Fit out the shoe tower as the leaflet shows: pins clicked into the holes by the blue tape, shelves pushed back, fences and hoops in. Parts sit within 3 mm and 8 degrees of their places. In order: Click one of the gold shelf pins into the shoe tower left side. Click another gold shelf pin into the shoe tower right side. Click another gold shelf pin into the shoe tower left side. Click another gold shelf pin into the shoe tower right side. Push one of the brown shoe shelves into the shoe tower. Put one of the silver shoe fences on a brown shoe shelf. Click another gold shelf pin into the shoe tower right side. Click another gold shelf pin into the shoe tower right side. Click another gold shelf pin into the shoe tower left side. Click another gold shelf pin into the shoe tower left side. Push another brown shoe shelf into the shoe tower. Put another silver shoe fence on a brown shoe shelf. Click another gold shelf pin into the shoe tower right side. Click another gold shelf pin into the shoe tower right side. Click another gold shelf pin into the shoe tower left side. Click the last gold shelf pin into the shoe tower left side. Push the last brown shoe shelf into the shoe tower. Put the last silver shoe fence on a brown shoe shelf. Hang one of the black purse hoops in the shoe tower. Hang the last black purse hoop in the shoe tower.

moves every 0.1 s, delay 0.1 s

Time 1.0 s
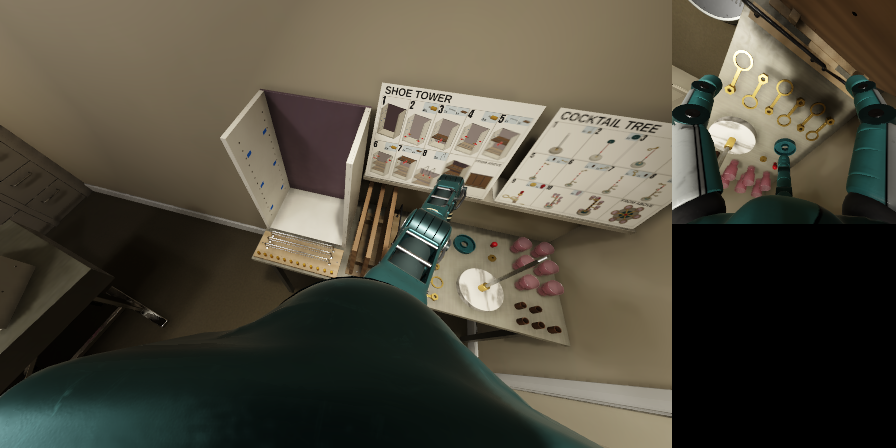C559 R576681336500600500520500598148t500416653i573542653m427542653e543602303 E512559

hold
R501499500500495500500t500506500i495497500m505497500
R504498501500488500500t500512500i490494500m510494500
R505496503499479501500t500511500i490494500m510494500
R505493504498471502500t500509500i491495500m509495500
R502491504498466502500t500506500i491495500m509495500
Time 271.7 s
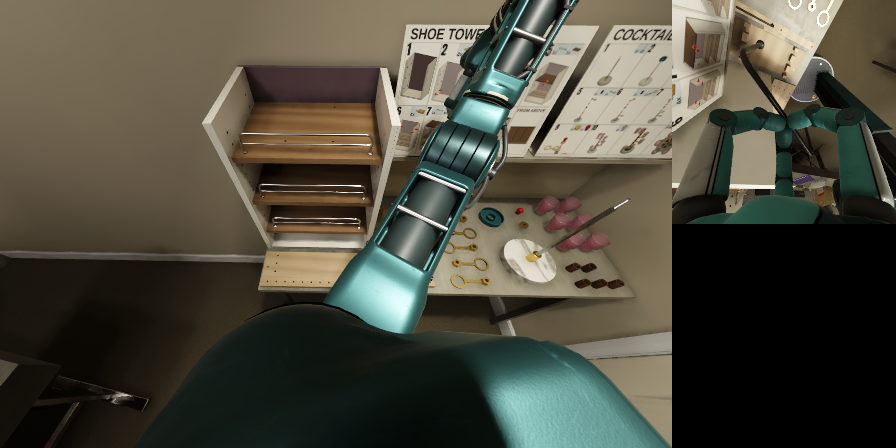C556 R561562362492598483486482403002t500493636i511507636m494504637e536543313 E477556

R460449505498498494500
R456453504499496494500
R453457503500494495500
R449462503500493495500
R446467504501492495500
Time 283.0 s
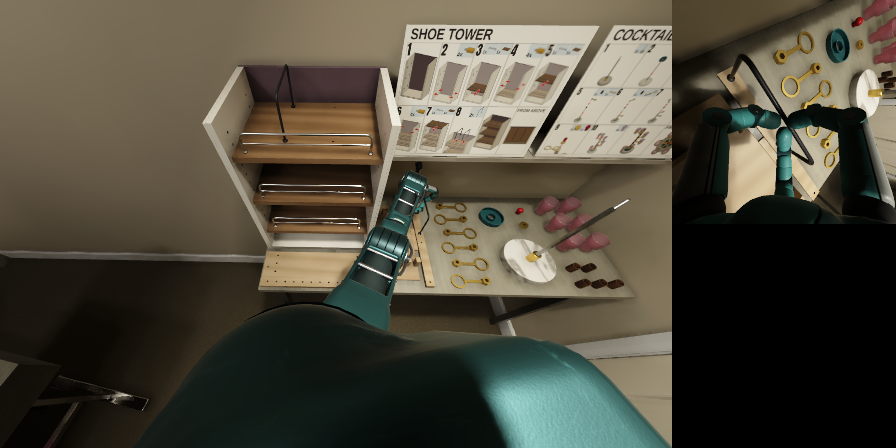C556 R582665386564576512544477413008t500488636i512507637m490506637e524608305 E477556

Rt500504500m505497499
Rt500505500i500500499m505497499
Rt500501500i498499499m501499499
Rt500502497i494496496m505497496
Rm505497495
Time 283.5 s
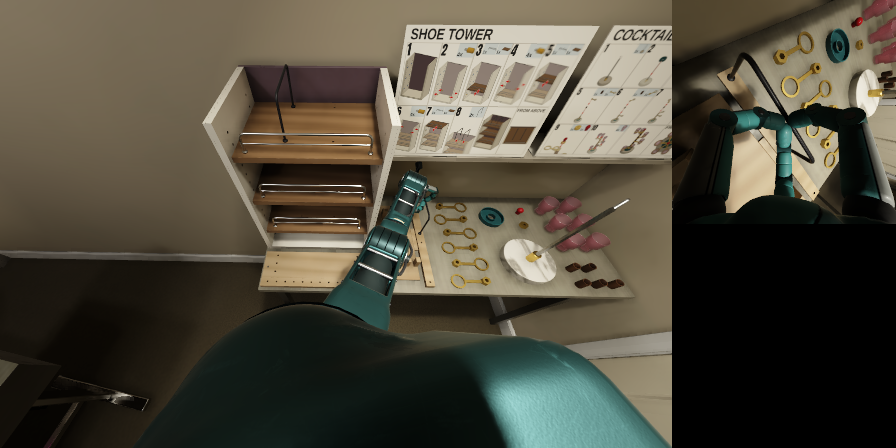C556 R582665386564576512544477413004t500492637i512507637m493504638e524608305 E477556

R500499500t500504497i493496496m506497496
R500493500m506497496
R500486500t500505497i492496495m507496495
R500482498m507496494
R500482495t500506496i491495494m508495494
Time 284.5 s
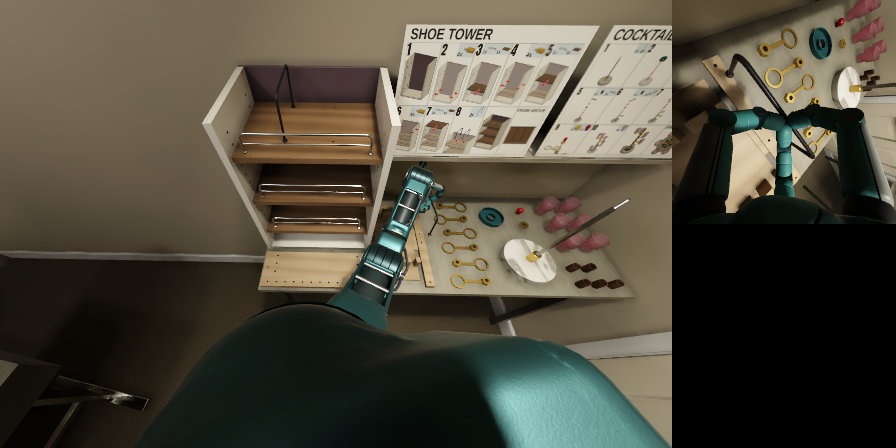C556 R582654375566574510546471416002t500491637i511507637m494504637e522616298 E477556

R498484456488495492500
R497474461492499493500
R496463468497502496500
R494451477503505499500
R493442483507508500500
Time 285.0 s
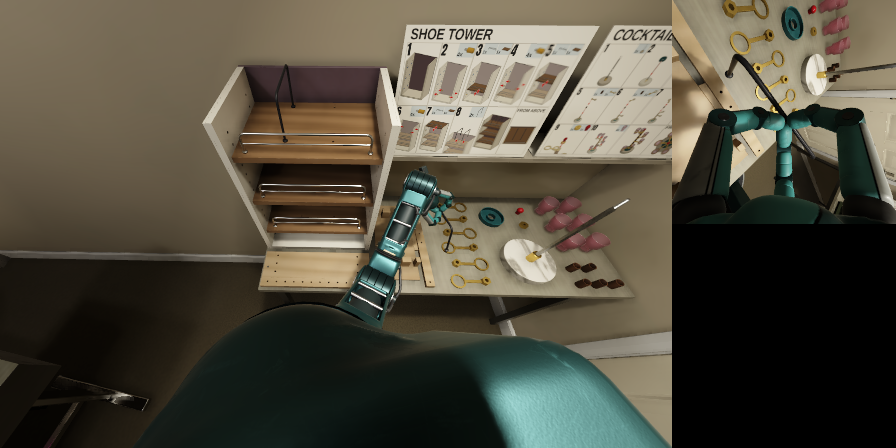C556 R581640355574568504545455422002t500491637i511507637m494504637e519626289 E477556

R491436490510510501500
R489435496512511502500
R487434501512512503500
R486435503512513502500
R483436506511514501500
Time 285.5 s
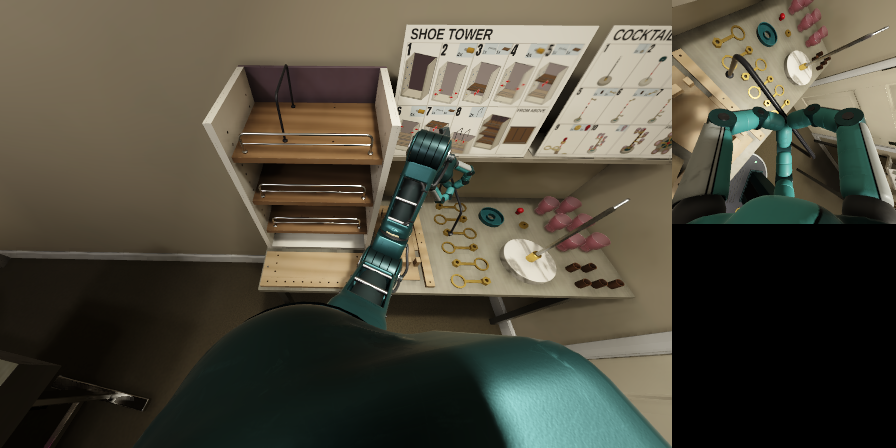C556 R575606351572569504530474408002t500491637i511507637m494504637e522618298 E477556

R480438508510515500500
R476440510507517499500
R473442512504519498500
R471442514500519498500
R471444515496519498500
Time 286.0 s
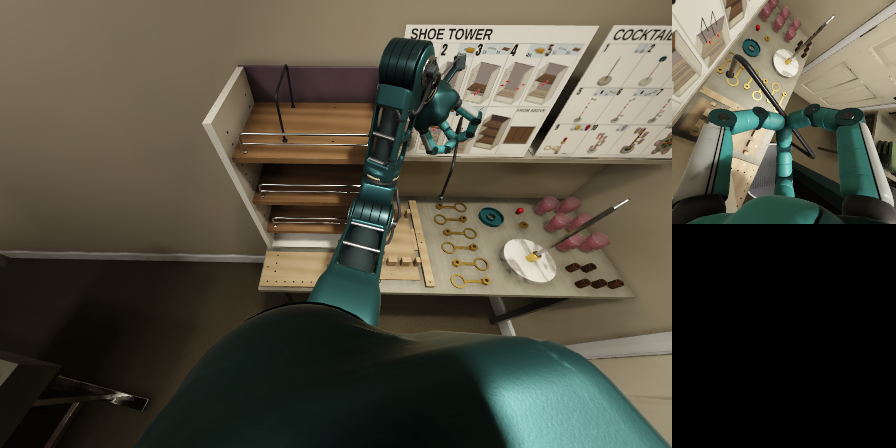C556 R563573356572569490499487401002t500491637i511507637m494504637e515595316 E477556

R472445514494517498500
R472447512492515499500
R471450509491511500500
R470455507490506501500
R467461505490502503500
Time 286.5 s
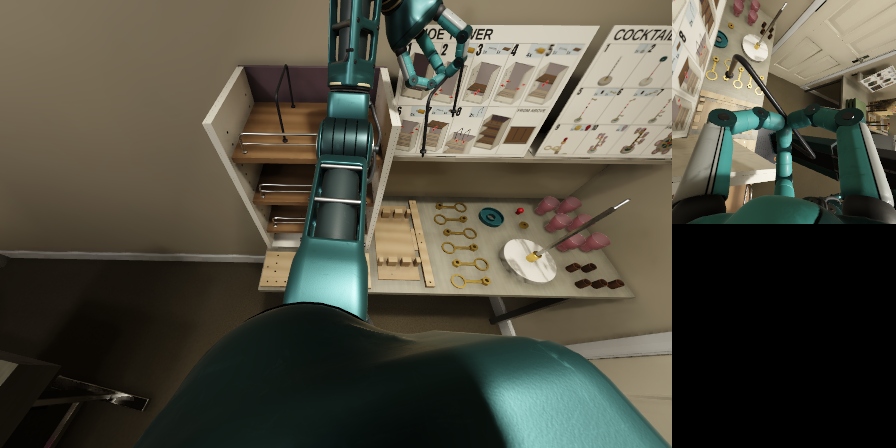C556 R547545362566564461472474408002t500491637i511507637m494504637e501558326 E477556

R463465503491498504500
R456470504494492505500
R448475506496486505500
R448484512499482505500
R452493519502481505500
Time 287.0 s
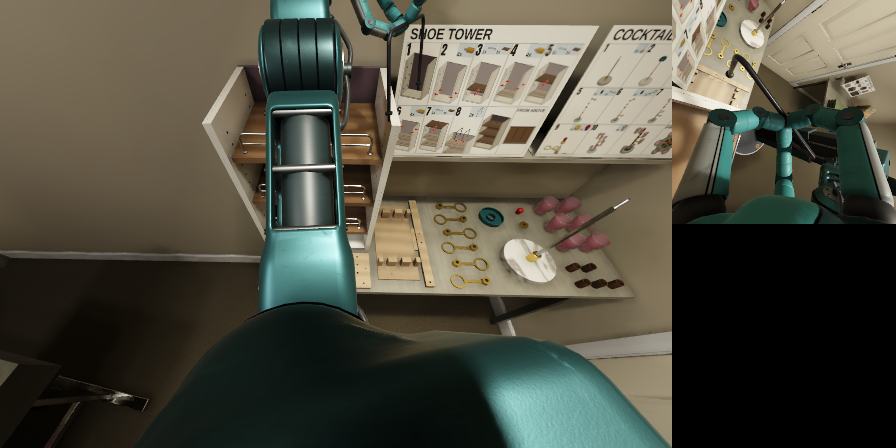C556 R523528365567564462487460409002t500491637i511507637m494504637e488527320 E477556

R456505528504479506500
R459516535505477507500
R464527537505477507500
R470534534504480507500
R479538526503486506500
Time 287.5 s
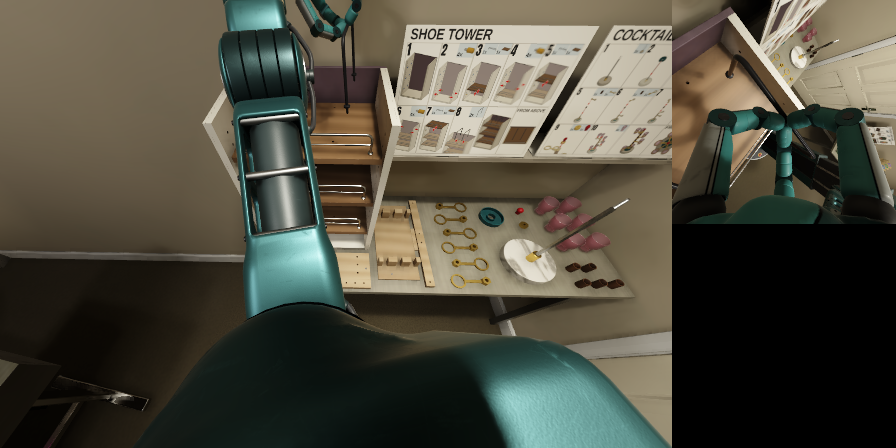C556 R501536382567574495528468409002t500491637i511507637m494504637e477529320 E477556

R488537516502492504500
R495531508501496502500
R499523502
R500513499
hold
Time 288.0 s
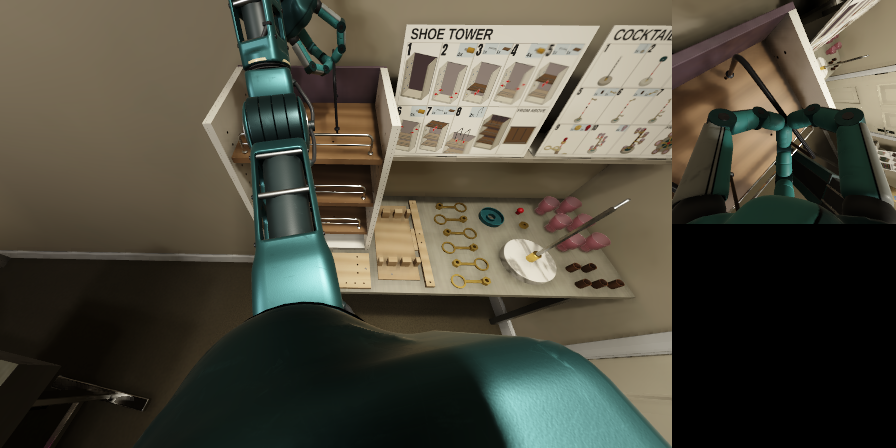C556 R496552389564577504540472413002t500491637i511507637m494504637e475548324 E477556

hold
R500499500
hold
R500501500500500501500
R500504500502502504500
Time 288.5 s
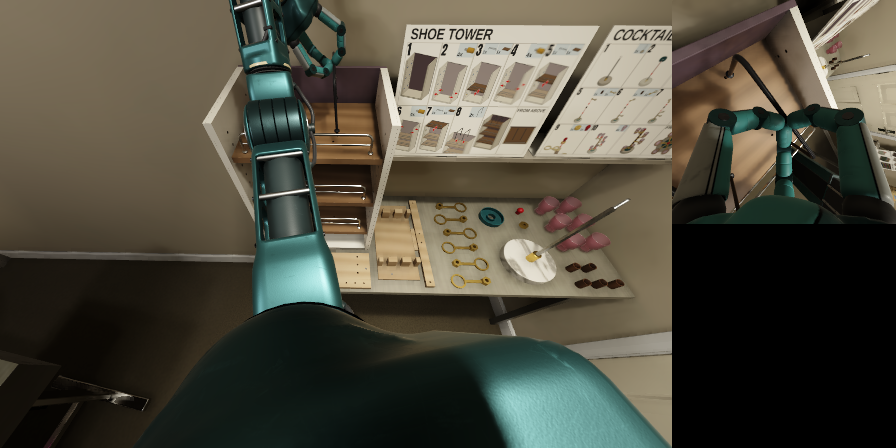C556 R496553389564577504540472412002t500491637i511507637m494504637e475550325 E477556

R500505499503503505500
R500503499502502503500
R500501500500501501500
hold
hold
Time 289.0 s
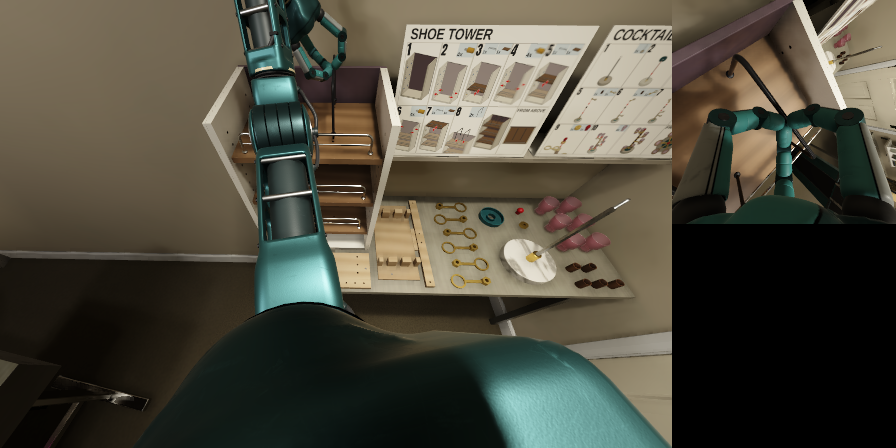C556 R496555389560580504538476411002t500491637i511507637m494504637e477551325 E477556

hold
R500501499
R500502499500500501500
R500504500
R500504500
R500505500
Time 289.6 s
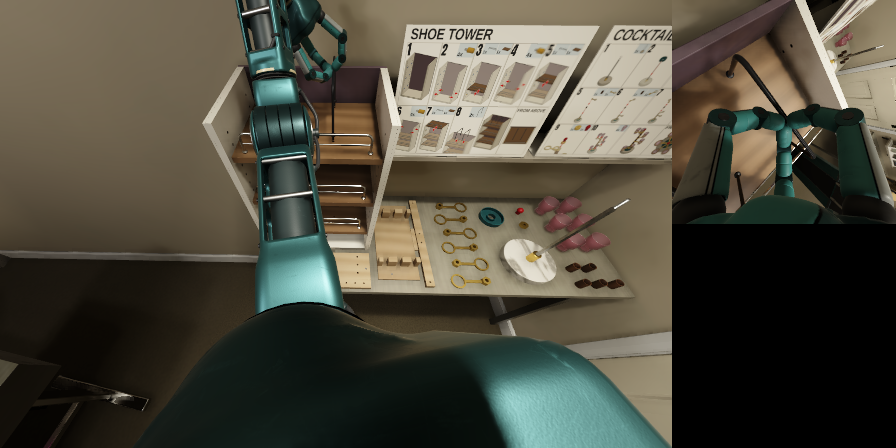C556 R496556389559581504538477411002t500491637i511507637m494504637e477552325 E477556

R500505499
R500505499
R500505499
R499505499
R499504499
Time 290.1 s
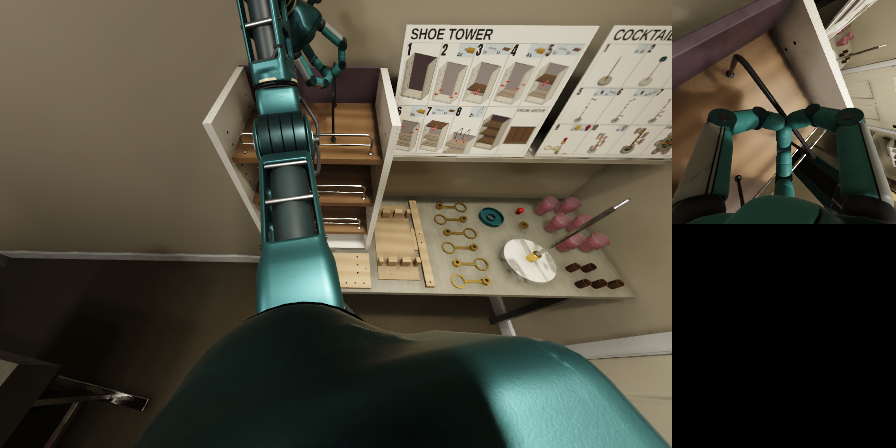C556 R496559388559581504538477411002t500491637i511507637m494504637e477556325 E477556

R500503500
R500501500
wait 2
Rt500506495i490494493m509495492
R500500499t500495498i499500496m498501496
Rt500482500i511506499m484509499
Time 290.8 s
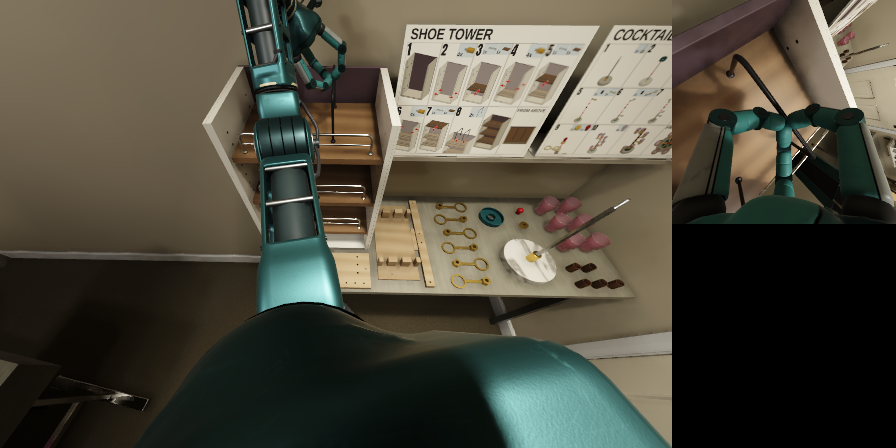C556 R496560388559581504538477411002t500492637i511507637m494503637e477557325 E477556

Rt500479500i516509500m479512500
Rt500482502i516509502m480512502
Ri509505501m489506501
Rt500496500m496502500
hold
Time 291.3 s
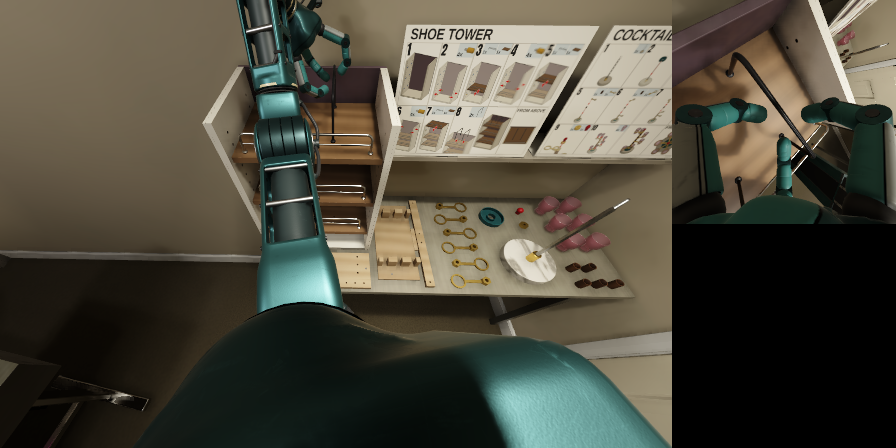C556 R496560388559581504538477411045t500469637i527516636m473516637e477557326 E477556

hold
hold
R499497500
R496491500
R493485499
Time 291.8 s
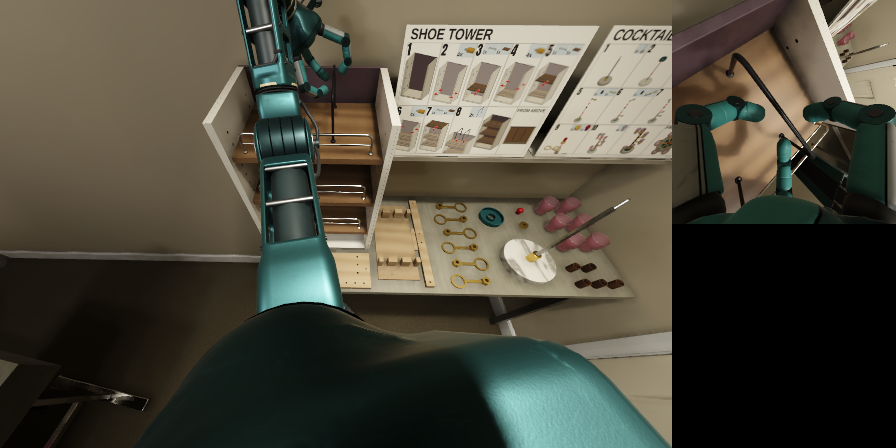C556 R496560388559581504538476411047t500468637i528516636m472516636e477556325 E477556

R492482499
R493481499
R494480499
R495477498501501500500
R497471497501502500500
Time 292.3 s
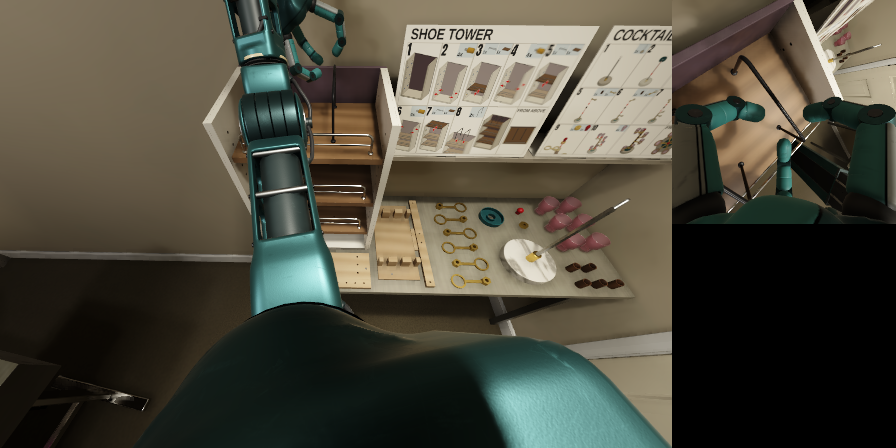C556 R492550388559581504538476411047t500468637i528516636m472516636e475546324 E477556

R503467494502504499500
R511468491502506499500
R522474488502510500500
R536480485503514499500
R547487483503516499500
